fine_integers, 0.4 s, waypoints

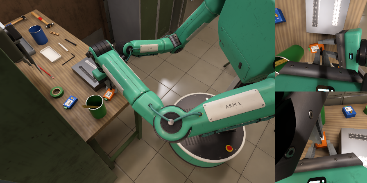R 647 -53 20, 43 64 -64, 83 -56 -1, 39. L 650 -47 67, 1 1 -100, -84 -54 -1, 8. Base. Camera 576 446 722, -6 -55 -83, -99 15 -2
64715,-5283,1955,-22375,-11755,-10418,3897,65040,-4689,6716,-27427,15049,-41,754,0,0,0

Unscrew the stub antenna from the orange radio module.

64675,-5186,1952,-22357,-11760,-10407,3033,65081,-4804,6724,-31305,898,-164,653,-3,-11,3
